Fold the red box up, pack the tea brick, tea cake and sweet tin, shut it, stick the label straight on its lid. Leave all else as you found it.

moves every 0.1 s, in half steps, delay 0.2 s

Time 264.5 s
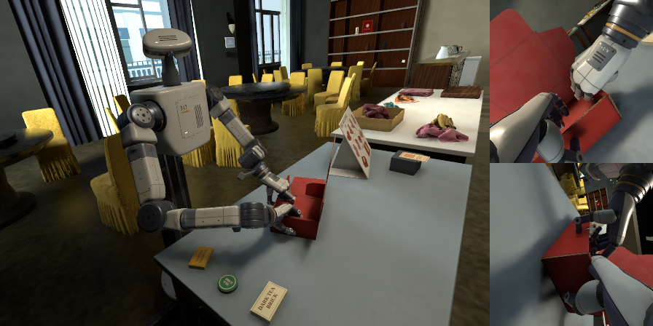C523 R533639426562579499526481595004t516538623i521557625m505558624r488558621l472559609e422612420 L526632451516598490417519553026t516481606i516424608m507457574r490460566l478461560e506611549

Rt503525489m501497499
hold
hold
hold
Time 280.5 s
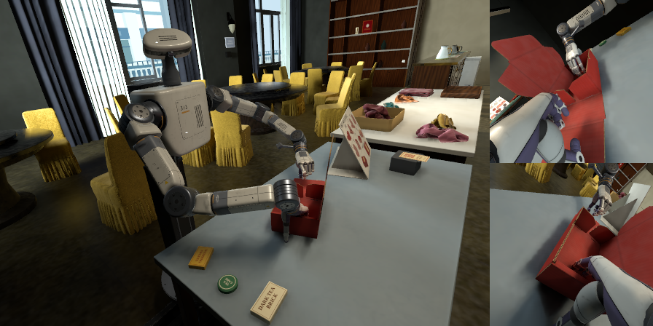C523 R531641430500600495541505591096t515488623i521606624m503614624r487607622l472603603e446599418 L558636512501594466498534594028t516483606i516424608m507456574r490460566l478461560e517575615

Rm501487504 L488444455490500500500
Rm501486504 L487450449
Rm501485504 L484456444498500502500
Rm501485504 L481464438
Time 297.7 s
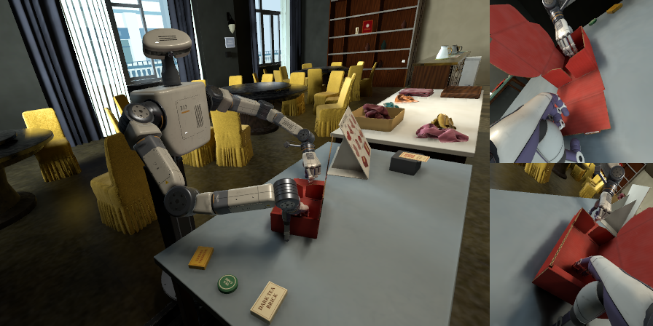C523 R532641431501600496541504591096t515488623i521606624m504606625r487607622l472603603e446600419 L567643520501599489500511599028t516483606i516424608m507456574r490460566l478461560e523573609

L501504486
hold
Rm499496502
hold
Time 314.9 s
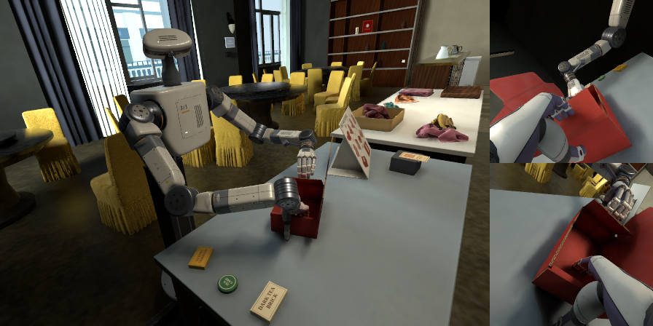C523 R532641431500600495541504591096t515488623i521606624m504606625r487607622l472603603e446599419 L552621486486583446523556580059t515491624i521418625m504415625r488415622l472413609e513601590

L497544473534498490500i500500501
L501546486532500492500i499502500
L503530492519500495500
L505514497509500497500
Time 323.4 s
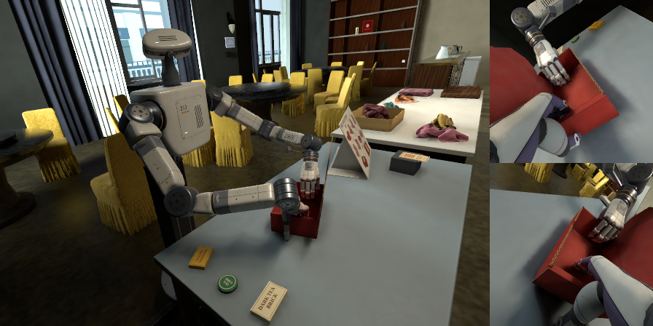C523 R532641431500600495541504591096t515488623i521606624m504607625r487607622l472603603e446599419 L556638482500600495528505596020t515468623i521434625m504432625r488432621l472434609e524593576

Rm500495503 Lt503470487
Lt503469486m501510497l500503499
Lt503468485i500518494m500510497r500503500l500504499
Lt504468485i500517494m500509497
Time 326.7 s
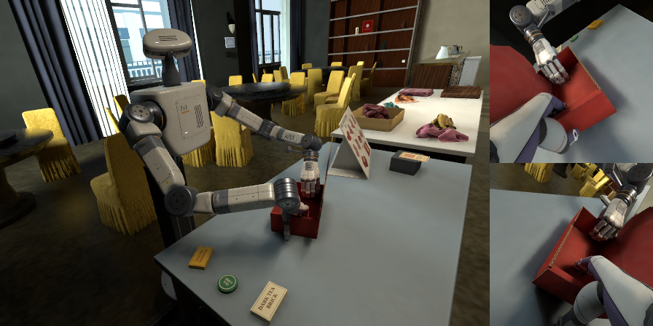C523 R532641431500600495541505591096t515488623i521606624m504606625r487607622l472603603e446599419 L556639484500600496528504596004t515461622i520443624m505441623r487439620l472439609e524593577

L498510502481504472500t501486495i500505498m500504498
L498510500479502472500t500490497i500504499m500503498
L498510500479502472500t500493498i500503499r500501500l501502500
Rm501498503 L500508500479502472500t500493498i500501500m500502499
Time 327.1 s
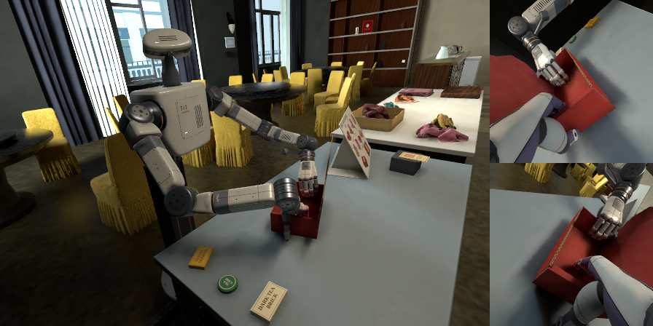C523 R532641431500600495541504591096t515488623i521606624m504607625r487607622l472603603e446599419 L556639484513598487532509594004t515461622i521442624m504441624r487439621l472439609e521595582

L500508500479504470500t501494498
L500508502481504470500i501500500m500501499
Rm500497503 L500510500483502472500t501493498i500502500m500503499
L500514500484502475500
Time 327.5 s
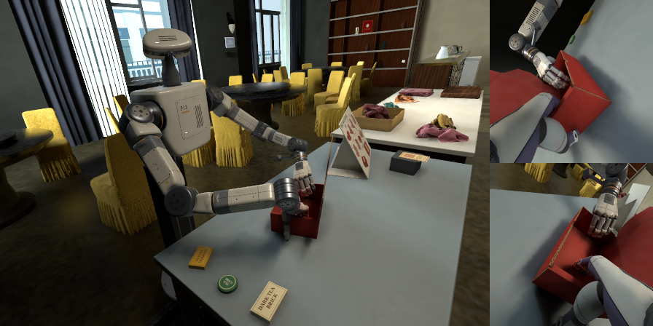C523 R532641431500600495541504591096t515488623i521606624m504607625r487607622l472603603e446599419 L556639484532590472536516592006t515462623i521442625m504441623r487439621l472438609e516598591

L500518500487502479500t501494499i500501500
L502522500489502484500m500502499
R494536497 L502524500494502489500t500493498
Lt500491497i499503499m500500501
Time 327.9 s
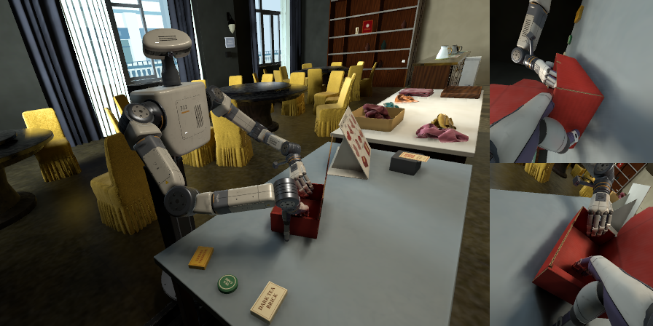C523 R532641431500600495541504591096t515488623i521606624m504607625r487607622l472603603e446599419 L556639484547579462541519589006t515463623i521442625m504441623r487439621l472438610e511600596

hold
Rm501496503
hold
hold
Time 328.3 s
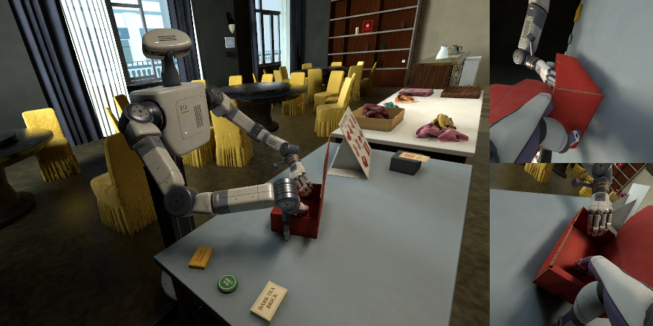C523 R532641431500600495541504591096t515488623i521606624m504607625r487607622l472603603e446599419 L556639484549578460541519589007t516464624i520443625m504441624r487439621l473438610e510600596

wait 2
Rm501496503
Rm501495503
Lt500492498i500502499l500502500
R494512497 L500524502t500497499i500501500l500501500
R494480497 L500522502t500501500i500499500m500499500l500499500
R498450498m502494502 L500514502t500503500i500497500m500497500r500497500l500497500
R502424500m501498499 L500500502t500504500i500495500m500495500r500495500
R502418500m500503498 L500478502500502500500t499514500i500486500m500487500r500487500l500488500
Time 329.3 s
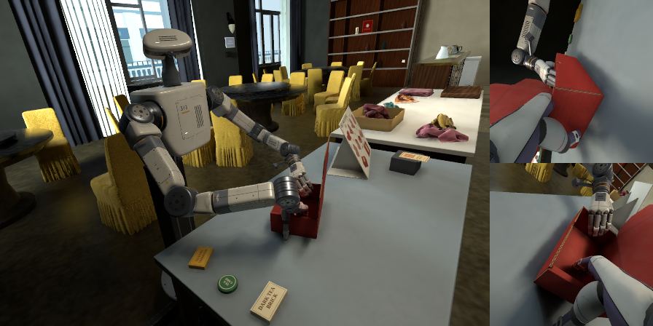C523 R531640431497600493541507591096t515488623i521606624m504605628r487607622l472603603e446599418 L556639483549578460541520589008t517465624i521442625m504441624r487439621l473438610e510600597

R500418500m499504498 L502454502503502509500t499525501i500476501m500477501r500479501l499478500
R500420500 L501436504503500517500i500479501m500480501l499481500
R500424498 L500434510504496523500i500487500r500488500l500490499
R500446498 L500438524503492529500l500496499
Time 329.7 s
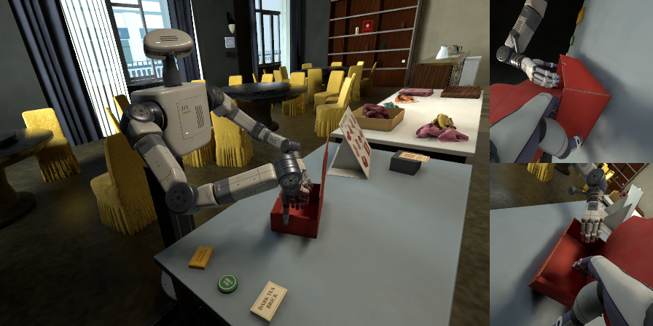C523 R531623431496599490541510591096t515488623i521606624m505605626r487607622l472603603e449594415 L556634484546579461542520589036t516478624i521428625m504427625r487426622l473424610e512598597

R500478500 L500450536501488531500
L496456544498486532500
L496460544498484532500
L498458546498484532500
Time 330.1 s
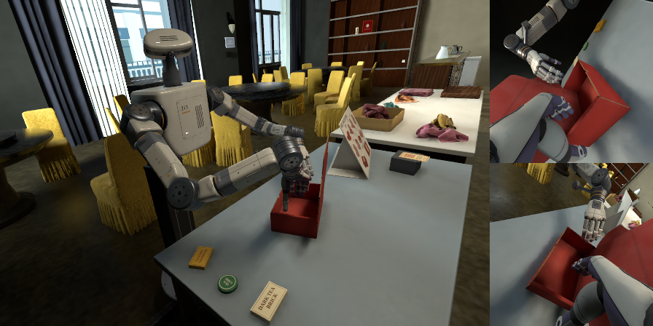C523 R531611430496599490541511591096t515488623i521606624m504606626r487607622l472603603e452590413 L555621489532588464532525591061t515492625i521415625m504415625r487414622l472413609e516592600

L498460546498484532500
L498462546497482530500
L501464549497480528500
L508468554498476524500
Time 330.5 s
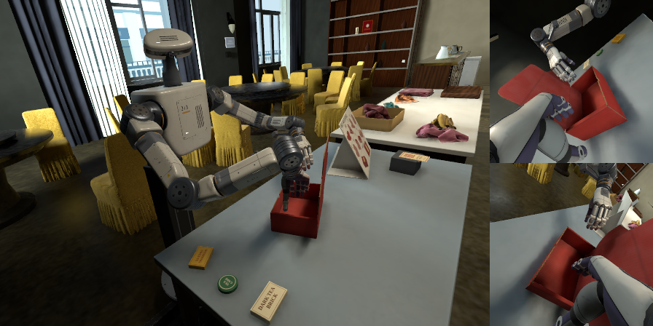C523 R531611430495599490541511591096t515488623i521606624m504606626r487607622l472603603e452590413 L554612499515593466514532594062t515492625i521415625m504415625r487414622l472412609e515587608

L518474558499472516500e482452554
L526480560499468508500
L527486556500466502500
L522492538500474500500
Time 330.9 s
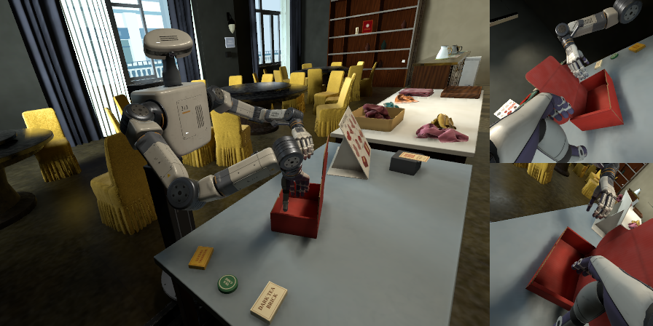C523 R531612431495599490541511591096t515488623i521606624m504606626r487607622l472603603e452590413 L555605510505594465492535593062t515492625i521415625m504415625r487414622l472412609e511578618

hold
hold
L500500500
hold
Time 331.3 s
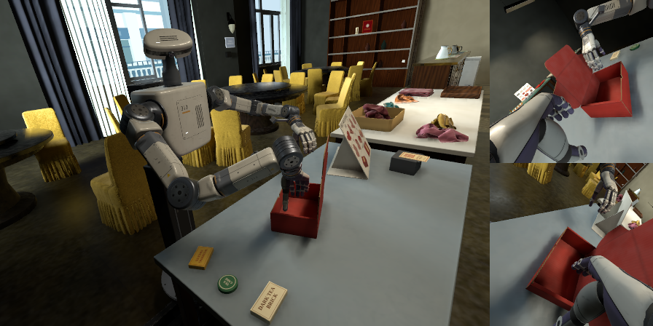C523 R531611431495599490541511591096t515488623i521606624m504606626r487607622l472603603e452590413 L560603518510594466475535590062t515492625i521415625m504415625r487414622l472412609e508571626

hold
hold
hold
hold
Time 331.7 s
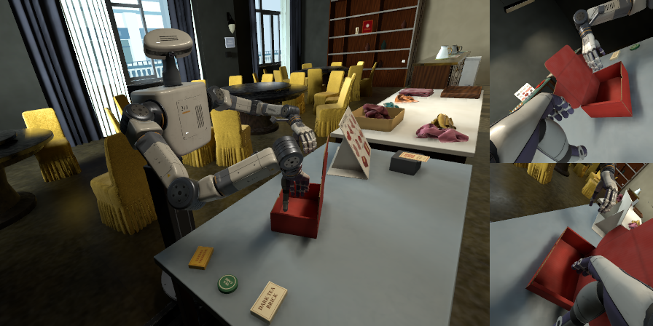C523 R531611431495599490541511591096t515488623i521606624m504606626r487607622l472603603e452590413 L560603518510594466476535590062t515492625i521415625m504415625r487414622l472412609e508571626

hold
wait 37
R490500478500516498500t500508501i500492501m500495499r500495500l500496502
R482498454500532498500
R476498443500538498500i500494501r500496500l500497502
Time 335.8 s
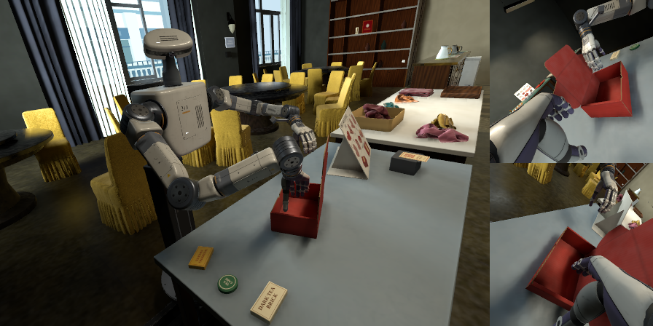C523 R531612431495599490541511591096t515488623i521606624m504606626r487607622l472603603e452590413 L560603518510594466476535590062t515492625i521415625m504415625r487414622l472412609e508571626

R477498445500538498500t500503501i500498501r500496500
R477498445500538498500t499500500i500500501m500497500
R477498445501538496500
R477498445501538496500t500499500
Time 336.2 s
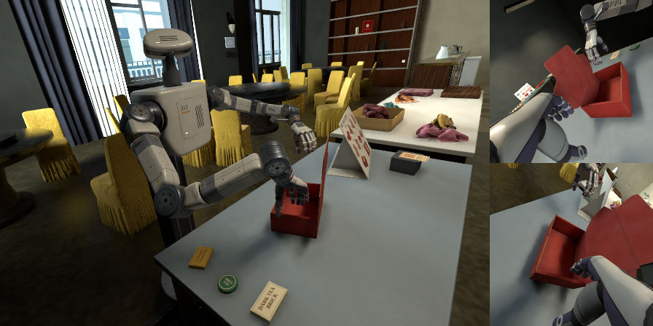C523 R526611419495600492565510575088t515496624i521598626m504601625r487600622l473599605e443593409 L559603518510594466476535590062t515492625i521415625m504415625r487414622l472412609e508571626

R477498445500538498500i500500499
R477500445502538498500
R479500445500538498500
R479500445500538498500
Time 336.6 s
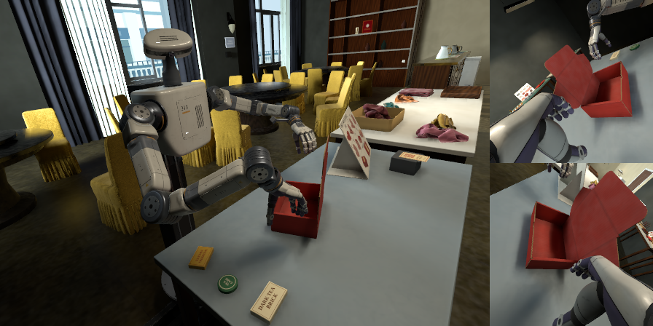C523 R521611407495600494584507554088t515495624i521598626m504598625r487599622l472599605e434595405 L560603518510594466476535590062t515492625i521415625m504415625r487414622l472412609e508571626

R479498445500538498500e468508496
R478500443500538498500e470510499
R479502445500536498500
R480504444500538498500
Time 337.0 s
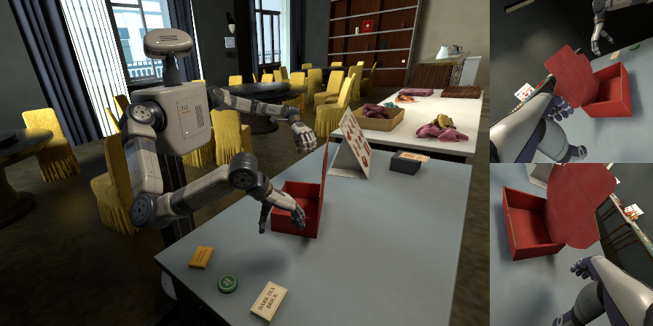C523 R517611395495600497596505528088t515495625i521598625m504598625r487599622l472599605e426596403 L560603518510594466476535590062t515492625i521415625m504415625r487414622l472412609e508571626

R482504444500538498500
R482504444499538496500
R481508446498536498500
R481510446500538498500
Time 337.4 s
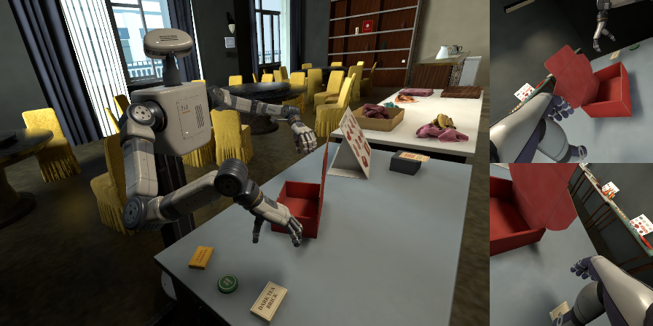C523 R513611383496600499600504501088t515495625i521598625m504598625r487599622l472599605e421597402 L560603518510594466476535590062t515492625i521415625m504415625r487414622l472412609e508571626

R480514444500538498500
R482524444500538498500
R482534444500538498500
R481554446500536498500
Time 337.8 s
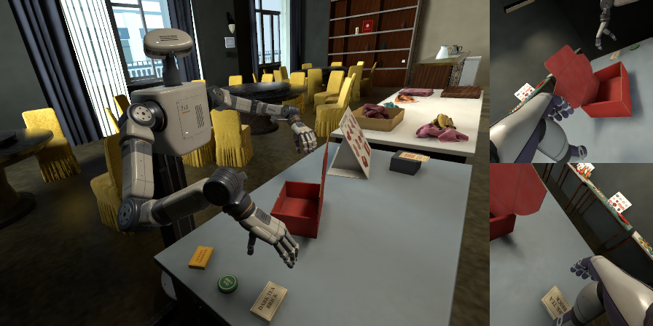C523 R509614371498600500596502473088t515495625i521598625m504598625r487599622l472599605e417598402 L560603518510594466476535590062t515492625i521415625m504415625r487414622l472412609e508571626

R483564448500534498500
R489546470498522498500
hold
R500502500
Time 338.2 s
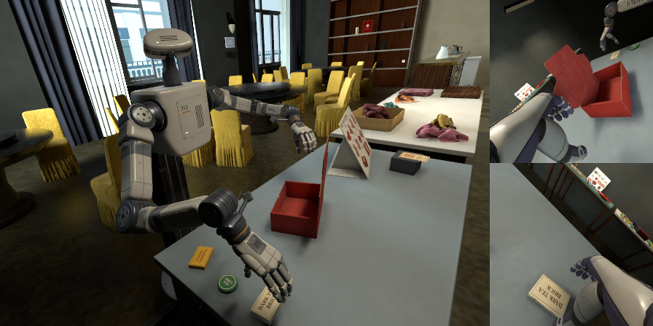C523 R505624361499600501587501451088t515495625i521598625m504598625r487599622l472599605e414601404 L560603518510594466476535590062t515492625i521415625m504415625r487414622l472412609e508571626

hold
R502500502
R510500512500504500500
R516500521500506500500
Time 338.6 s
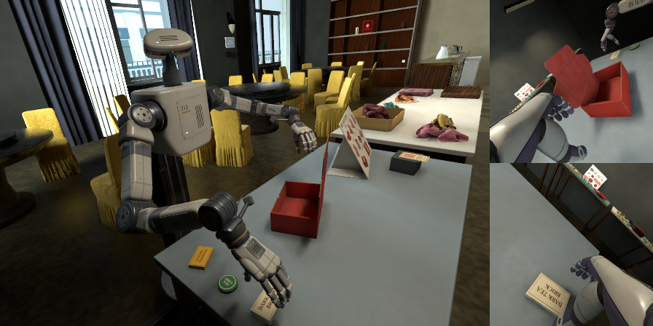C523 R505626360500600500585500448088t515495625i521598625m504598625r487599622l472599605e413602405 L560603518510594466476535590062t515492625i521415625m504415625r487414622l472412609e508571626

R513498519500504500500
hold
R500500500
hold
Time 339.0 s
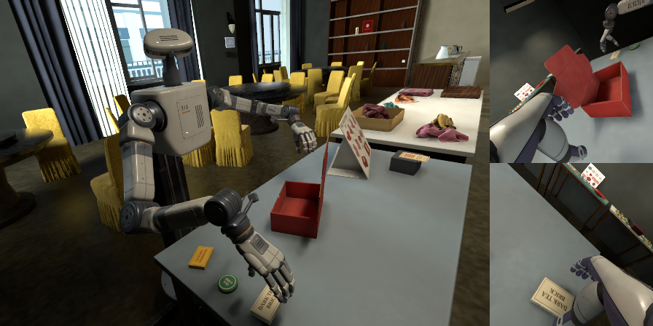C523 R507626363500600500584500446088t515495625i521598625m504598625r487599622l472599605e415603406 L560603518510594466476535590062t515492625i521415625m504415625r487414622l472412609e508571626

R500506500t500505500i500492501m500493501r500495500l500497501
R500538500500502500500t500511500i500486501m500487501r500489500l500492503
R500572500t500511500i500487500m500488500r500489500
R500578500t500510500i500490500m500488500r500489500l500488503
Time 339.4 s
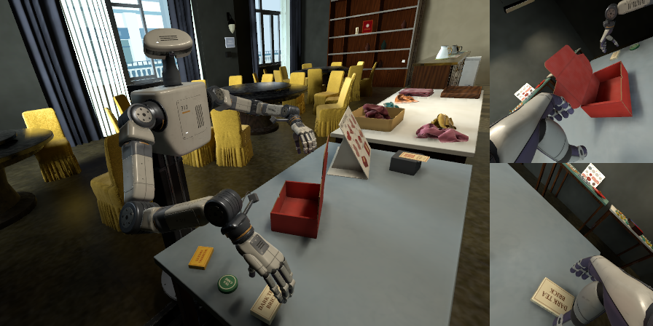C523 R507627363500600500584500445081t515498625i521594626m504595625r487596622l473597606e415603407 L560603518510594466476535590062t515492625i521415625m504415625r487414622l472412609e508571626

R500564500t500510500i500489500m500488500r500488500l500484501
R500536500t500510500i500495500m500490500r500488500l500487501
Rt500504500i500495500r500495500l500496500
Rt500502499i500498499m500500499r500498500l500497500
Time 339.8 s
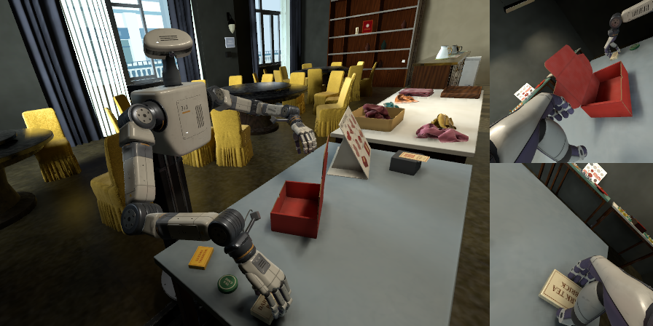C523 R507641363500600500583500445053t515511625i521579626m504579626r488580622l473580609e414607410 L560603518510594466476535590062t515492625i521415625m504415625r487414622l472412609e508571626

Rt500508499i500495499m500499499
R500502500t501514499i500493499m500497499
hold
Rt501516498i499491499m500494499r500498499l500498500
hold
Rl500498500
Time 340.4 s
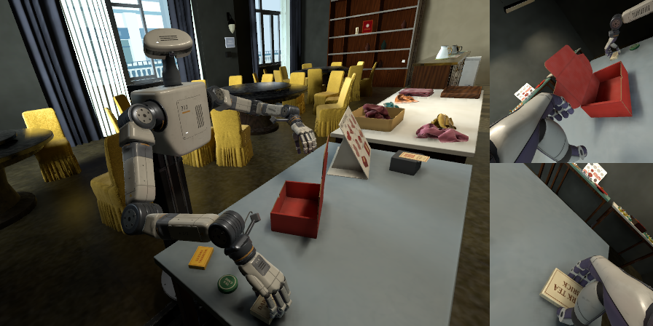C523 R507642363500600500583500445051t515511624i521578625m504578625r487578622l473574609e413607411 L560603518510594466476535590062t515492625i521415625m504415625r487414622l472412609e508571626

Rt500515499i500491499
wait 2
R500464500
R500426500
R500404500 L500500500
R501408506
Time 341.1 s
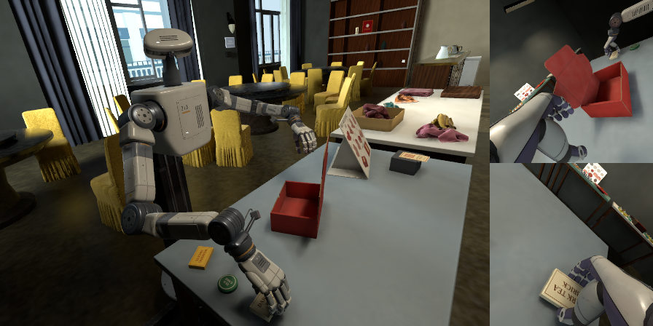C523 R507637363500600500583500445051t515511624i521577625m504577625r487578621l473573609e413607410 L560603518510594466476535590062t515492625i521415625m504415625r487414622l472412609e508571626

R506410521
R513420541502498500500
R521442567502494502500
R527462588500492502500
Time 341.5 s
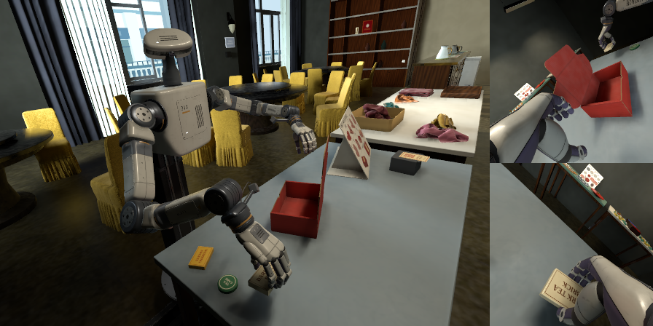C523 R508618366500600500583500445051t515511624i521577625m504577625r487578621l473573609e416602406 L560603518510594466476535590062t515492625i521415625m504415625r487414622l472412609e508571626

R529482599500492500500
R531492601500492500500
R534498604502492500500
R539498600500492500500
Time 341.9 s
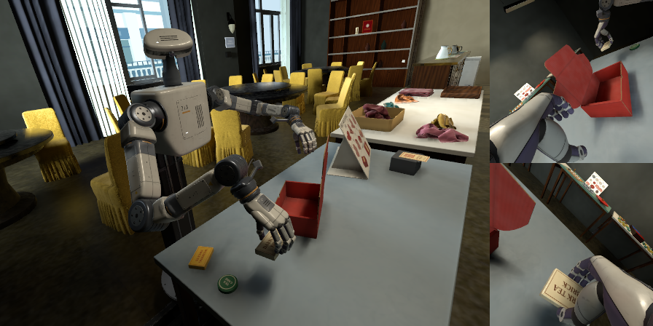C523 R514611385500600500586500449051t515511624i521577625m504577625r487578621l473573609e421603408 L560603518510594466476535590062t515492625i521415625m504415625r487414622l472412609e508571626

R541500599500492500500
R543502601502492500500
R545500600502492500500
R545500598500492500500
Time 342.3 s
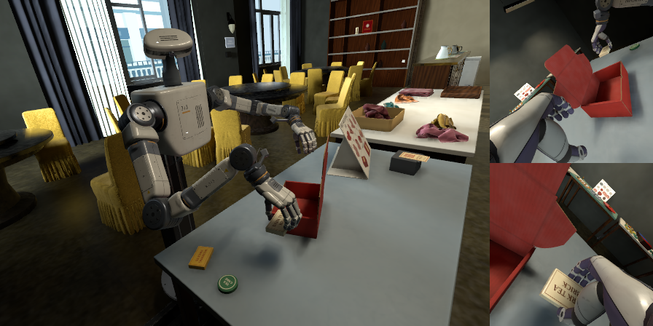C523 R522611406500600500589500454051t515511624i521577625m504577625r487578621l473573609e429606415 L560603518510594467476535590062t515492625i521415625m504415625r487414622l472412609e508571626

R543502597500492500500
R543502599500492500500e545496531
R543500597500492500500e543478508
R544504595500492500500e543464489
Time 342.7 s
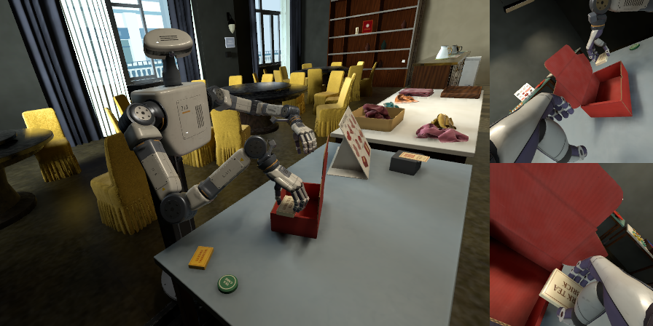C523 R531611427500600500591500460051t515511624i521577625m504577625r487578621l473573609e439607423 L560603518510594467476535590062t515492625i521415625m504415625r487414622l472412609e508571626

R539518586502494500500e536468492
R532538573502494500500e527478499
R520558546e504498503
R509572520e485516505
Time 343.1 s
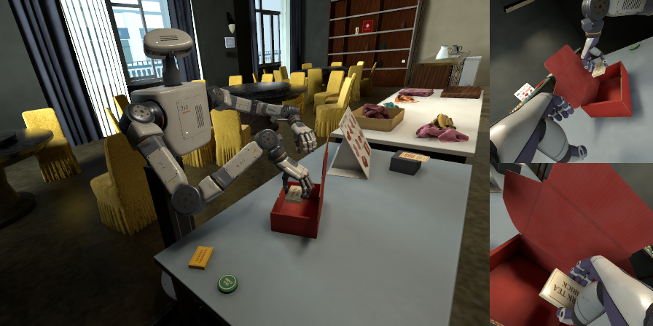C523 R540614447499600500593501464051t515511624i521577625m504577625r487578621l473573609e448601424 L560603518510594467476535590062t515492625i521415625m504415625r487414622l472412609e508571626

R501582504500500498500
R498580500
R498566498
R500550500
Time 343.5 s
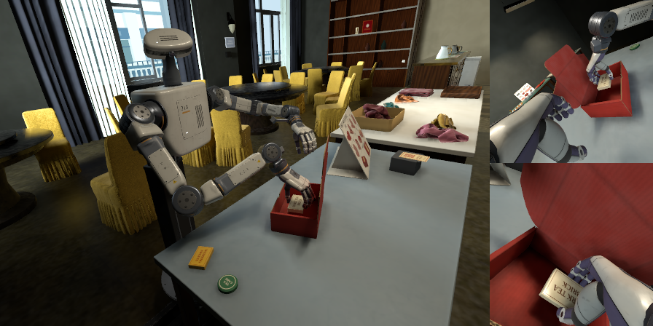C523 R542627451500600500594501465051t515511624i521577625m504577625r487578621l473573609e447603425 L560603518510594466476535590062t515492625i521415625m504415625r487414622l472412609e508571626

R500536500
R500528500
R500516500
hold
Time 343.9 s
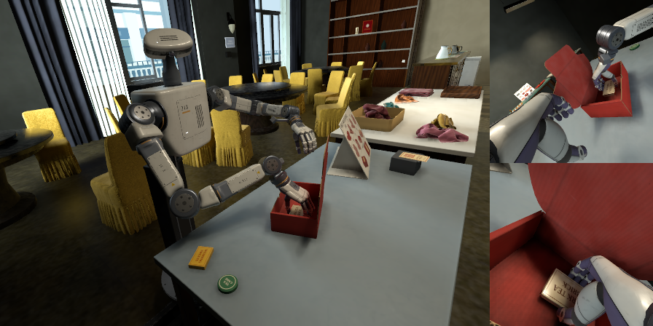C523 R542640451500600500594500465051t515511624i521577625m504577625r487578621l473573609e444607427 L560603518510594466476535590062t515492625i521415625m504415625r487414622l472412609e508571626

hold
Rt500512499i500494500m500496500r500499500
Rt500504500i500498500m500499500r500499500
Rt500499500i500501500m500501500r500501500l500501500
Rt500497500i500503500m500503500r500503500l500504500
Rt500495500i500505500m500505500r500506500l500506500
Rt500484499i500518499m500517499r500517500l500520498
Rt500486500i500518500m500518500r500518500l500520497
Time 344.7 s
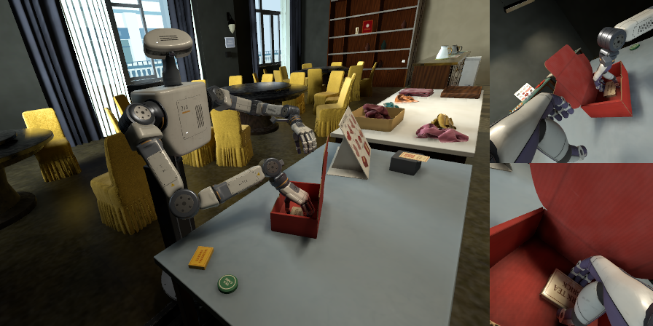C523 R542641451500600500594500465055t515509625i521579626m504579626r487579621l473574609e443607427 L560603518510594466476535590062t515492625i521415625m504415625r487414622l472412609e508571626

Rt500491500
Rt500499500i500504500l500505498
Rl499503499
hold
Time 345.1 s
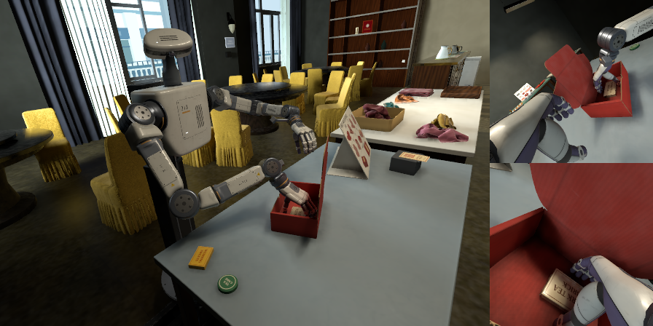C523 R542641451500600500594500465088t515494624i521598626m504597626r487597622l473596607e443607427 L560603518510594466476535590062t515492625i521415625m504415625r487414622l472412609e508571626

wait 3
R500494500
R500466500
R500434500
R500418500
